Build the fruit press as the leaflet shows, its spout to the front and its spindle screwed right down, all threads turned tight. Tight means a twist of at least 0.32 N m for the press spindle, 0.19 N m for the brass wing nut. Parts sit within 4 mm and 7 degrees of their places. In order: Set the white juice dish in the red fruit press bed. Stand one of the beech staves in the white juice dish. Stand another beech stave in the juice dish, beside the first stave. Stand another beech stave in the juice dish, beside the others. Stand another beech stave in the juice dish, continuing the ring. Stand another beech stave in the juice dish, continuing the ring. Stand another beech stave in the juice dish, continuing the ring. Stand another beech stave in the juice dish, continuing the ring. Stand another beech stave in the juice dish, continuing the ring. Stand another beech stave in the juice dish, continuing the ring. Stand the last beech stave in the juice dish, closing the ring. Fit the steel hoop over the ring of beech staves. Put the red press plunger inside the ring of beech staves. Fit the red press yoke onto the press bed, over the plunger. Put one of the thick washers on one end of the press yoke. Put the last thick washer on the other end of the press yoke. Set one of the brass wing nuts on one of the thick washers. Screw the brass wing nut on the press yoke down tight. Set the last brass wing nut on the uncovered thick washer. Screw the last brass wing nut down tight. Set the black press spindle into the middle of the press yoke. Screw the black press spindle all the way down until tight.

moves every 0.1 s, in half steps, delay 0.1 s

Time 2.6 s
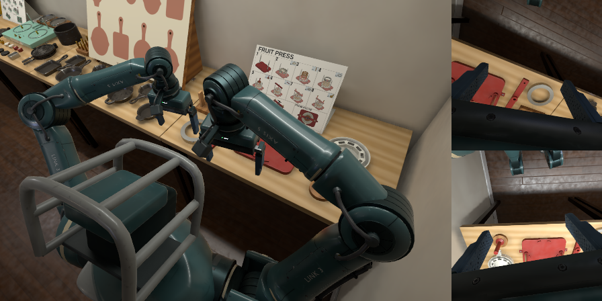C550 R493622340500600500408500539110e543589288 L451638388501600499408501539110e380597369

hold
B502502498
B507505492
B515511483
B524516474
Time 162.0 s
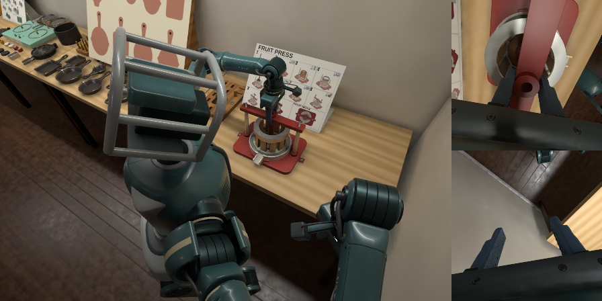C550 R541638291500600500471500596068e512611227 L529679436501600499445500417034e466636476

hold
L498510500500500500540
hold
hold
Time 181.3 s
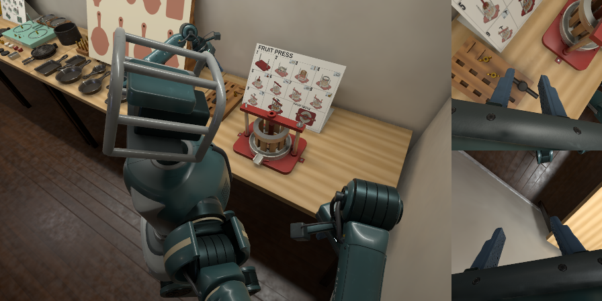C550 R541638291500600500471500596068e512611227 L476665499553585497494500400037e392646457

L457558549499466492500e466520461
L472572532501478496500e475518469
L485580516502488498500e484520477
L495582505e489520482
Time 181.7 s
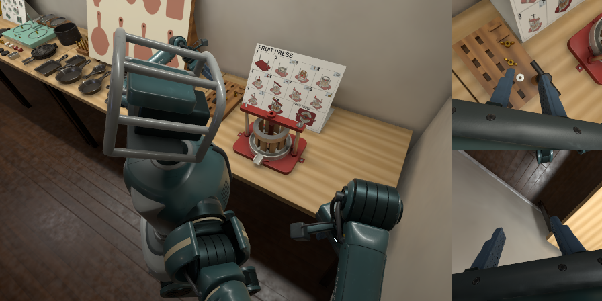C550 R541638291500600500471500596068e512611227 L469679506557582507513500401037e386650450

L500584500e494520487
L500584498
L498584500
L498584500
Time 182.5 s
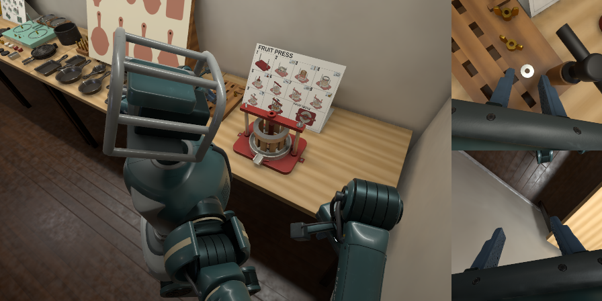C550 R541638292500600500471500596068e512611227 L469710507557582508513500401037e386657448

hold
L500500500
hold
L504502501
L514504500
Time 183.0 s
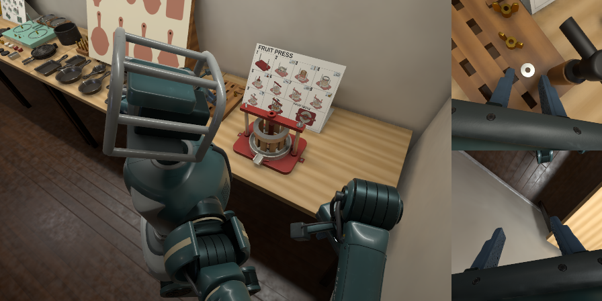C550 R541638291500600500471500596068e512611227 L469711506557582508513500401037e387657448

L520510500500500498500
L518518501
L516520501
L516520503
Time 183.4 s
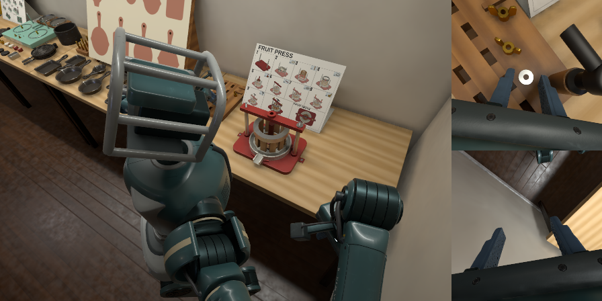C550 R541638291500600500471500596068e512611227 L473714507557582508513500401037e389657450

L510516502500500500463
L504508501
hold
hold
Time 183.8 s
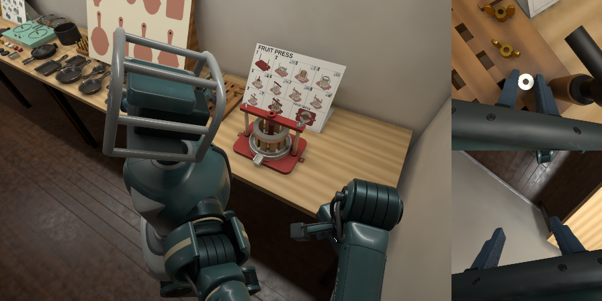C550 R541638291500600500471500596068e512611227 L474716507557582508513500401023e390657451

hold
hold
L496492499
L488474498e492500490
L486444498e488494488
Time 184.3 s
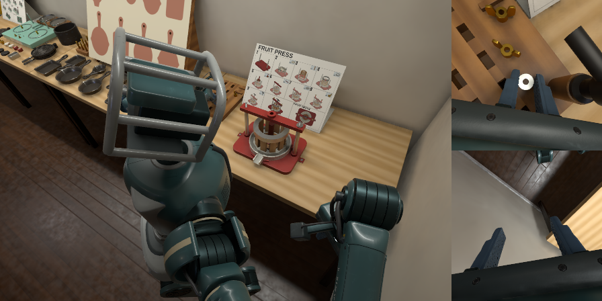C550 R541638292500600500471500596068e512611227 L473714507557582508513500401023e389657451

L492416501e491486494
L498394502e494476501
L502384500e501478508
L502380500e504480511
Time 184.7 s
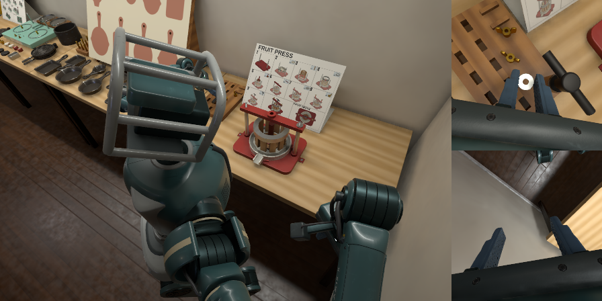C550 R541638291500600500471500596068e512611227 L472693507557582508513500401023e387653450

L500380500e509480516
L508380499498502500500e518476526
L521384498498506500500e530474538
L544398492500514500500e544474549
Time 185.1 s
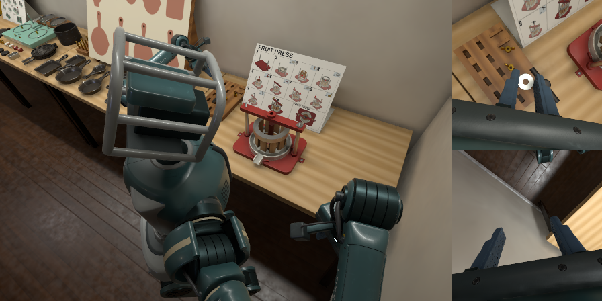C550 R541638291500600500471500596068e512611227 L474667506557582506511500401023e391648455

L576426485500522500500
L603454480500530500500
L618480476500534500500
L617496470500536500500
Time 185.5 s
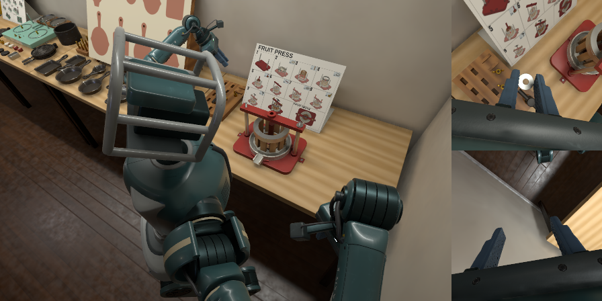C550 R541638291500600500471500596068e512611227 L494656502557582494491499400023e405642467

L613500461500538498500
L596500442500542498500
L572500413500546500500
L540500391500544500500
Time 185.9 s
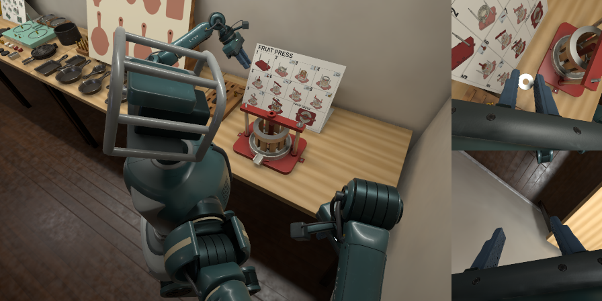C550 R541638292500600500471500596068e512611227 L514656490553582477461499408023e420638475

L507498379500540498500
L488498376500538498500
L482498375498538500500
L482506385498534502500e494506499
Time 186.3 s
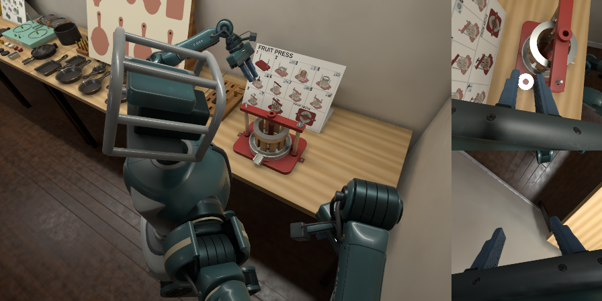C550 R541638291500600500471500596068e512611227 L514656464545582464436500423023e419638474

L483516401500528500500e496506499
L486528430500520500500e492506497
Re500500498 L491536468498510500500e491506496
L497534491
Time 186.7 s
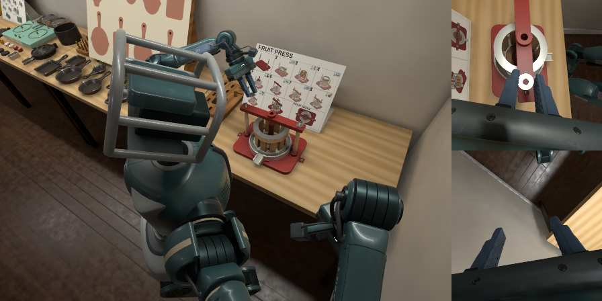C550 R541638291500600500471500596068e512611227 L511662449538582457426500433023e418639474

hold
hold
L500500500
hold
L495504503
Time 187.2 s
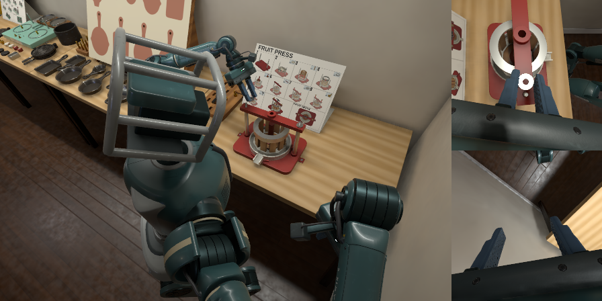C550 R541638292500600500471500596068e512611227 L511664449539582457426500433023e418639474

L491508505
L486512508
L484512507
L484514507
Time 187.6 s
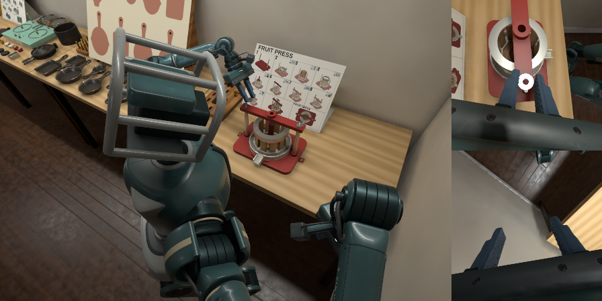C550 R541638291500600500471500596068e512611227 L509666450539582457426500433023e415640473

L485514505
L489514506
L493512503
L498514502
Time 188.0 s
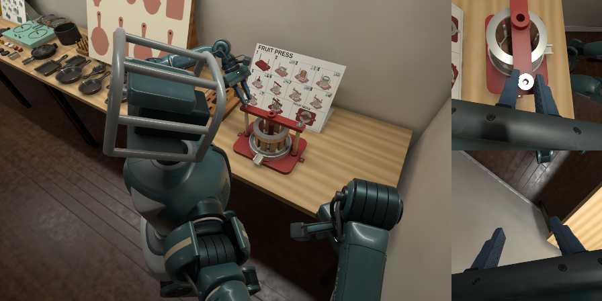C550 R541638292500600500471500596068e512611227 L506669451539582457426500433023e412641471

L500514500
L500512500
hold
hold
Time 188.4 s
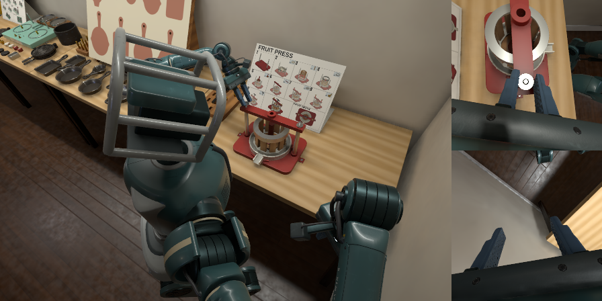C550 R541638292500600500471500596068e512611227 L506671451539582457426500433023e411641471

hold
L500506500
L500512498
L500516498
L500514498
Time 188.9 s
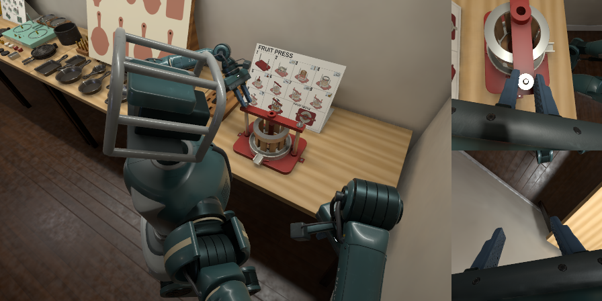C550 R541638292500600500471500596068e512611227 L506672451539582457426500433023e411640471

L500510500
hold
L500500500498500500500
hold
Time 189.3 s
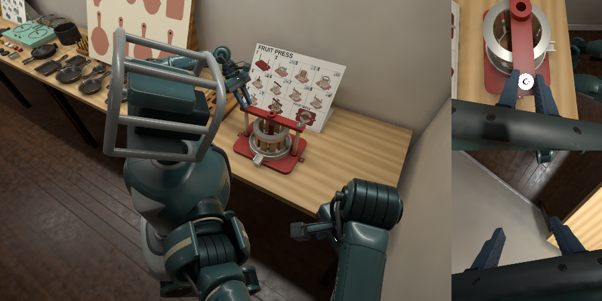C550 R541638291500600500471500596068e512611227 L506674451539582457426500433023e411640471

hold
L500500500500500500511
hold
hold
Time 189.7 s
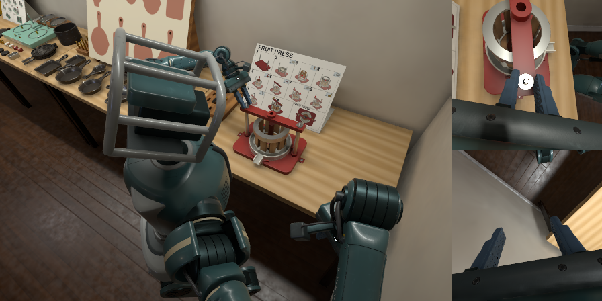C550 R541638291500600500471500596068e512611227 L506674451539581456426500433033e411640471

hold
L500496500
L500478500
L499460506502500500500
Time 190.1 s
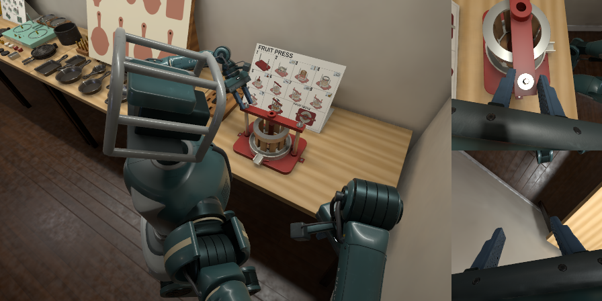C550 R541638292500600500471500596068e512611227 L506672451539581456426500433034e411640471

L495456538507506507500
L488464577514510513500
L483474607521514518500
L478484622525516519500
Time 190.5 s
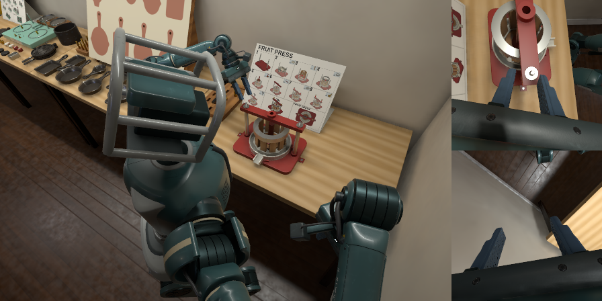C550 R541638291500600500471500596068e512611227 L504665462532586461423500437034e417639473

L478494626525518519500
L478504626527518519500
L480514624527518517500
L481526618525516517500
